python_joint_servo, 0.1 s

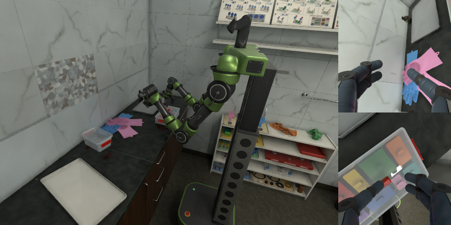R joints 20 18 103 26 -111 111, 536 -383 133, -9 -25 -96, -50 -83 26, 38, tips 0 -28 146, 12 27 147, -12 27 147. L joints -11 21 115 29 -111 -1, 635 -8 314, 71 -62 -34, -47 -5 -88, 45, tips 0 31 145, 12 -30 147, -12 -30 147. Torso joints 687. Base. Camera 75 1114 866, 26 -85 -46, -95 -32 6
right.servo_j([0.356, 0.320, 1.791, 0.449, -1.942, 1.931])
right.gripper.move(0.038)
right.move_thumb(0.000, -0.028, 0.146)
right.move_index(0.012, 0.027, 0.147)
right.move_middle(-0.012, 0.027, 0.147)
left.servo_j([-0.200, 0.369, 2.010, 0.501, -1.939, -0.014])
left.gripper.move(0.045)
left.move_thumb(0.000, 0.031, 0.145)
left.move_index(0.012, -0.030, 0.147)
left.move_middle(-0.012, -0.030, 0.147)
torso.move(0.687)
base.move(0.000, 0.000, 0.000)

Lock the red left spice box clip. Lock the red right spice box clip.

right.servo_j([0.332, 0.248, 1.884, 0.346, -1.947, 1.542])
right.gripper.move(0.043)
right.move_thumb(0.000, -0.031, 0.146)
right.move_index(0.012, 0.029, 0.147)
right.move_middle(-0.012, 0.030, 0.147)
left.servo_j([-0.295, 0.350, 1.902, 0.401, -1.941, -0.327])
left.gripper.move(0.052)
left.move_thumb(0.000, 0.035, 0.145)
left.move_index(0.012, -0.034, 0.147)
left.move_middle(-0.012, -0.034, 0.147)
